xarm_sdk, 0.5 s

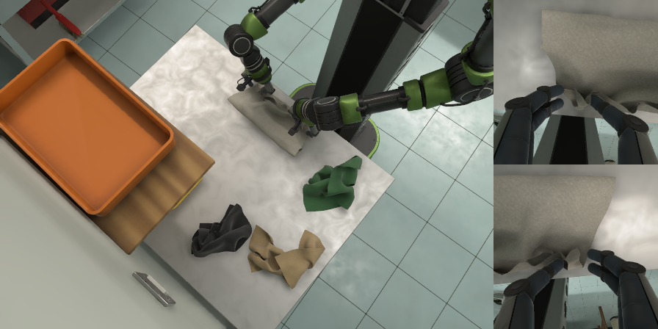R 213 -196 845, -9 -3 -100, 0 -100 3, 35, tips 0 -27 146, 12 25 147, -12 25 147. L 222 3 845, -8 2 -100, 0 -100 -2, 35, tips 0 27 145, 12 -25 146, -12 -25 147. Base. Camera 729 210 2141, -21 -19 -96, -66 75 0
right.set_servo_cartesian([213.2, -196.0, 844.7, 178.5, 5.2, 0.1])
right.set_gripper_position(233)
right.move_thumb(0.0, -26.5, 145.6)
right.move_index(11.5, 25.3, 146.9)
right.move_middle(-11.5, 25.1, 146.5)
left.set_servo_cartesian([222.4, 3.4, 844.8, -178.7, 4.7, 0.1])
left.set_gripper_position(238)
left.move_thumb(0.0, 27.1, 145.4)
left.move_index(11.5, -25.4, 146.5)
left.move_middle(-11.5, -25.0, 146.7)
base.move(0.0, 0.0, 0.0)

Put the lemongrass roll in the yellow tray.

right.set_servo_cartesian([213.7, -197.6, 849.9, 178.5, 5.3, 0.1])
right.set_gripper_position(232)
right.move_thumb(0.0, -26.1, 145.5)
right.move_index(11.5, 25.7, 146.8)
right.move_middle(-11.5, 26.3, 146.8)
left.set_servo_cartesian([222.5, 5.6, 850.3, -178.7, 4.7, 0.1])
left.set_gripper_position(233)
left.move_thumb(0.0, 26.6, 145.3)
left.move_index(11.5, -25.4, 146.2)
left.move_middle(-11.5, -25.4, 146.9)
base.move(0.1, 0.0, 0.0)
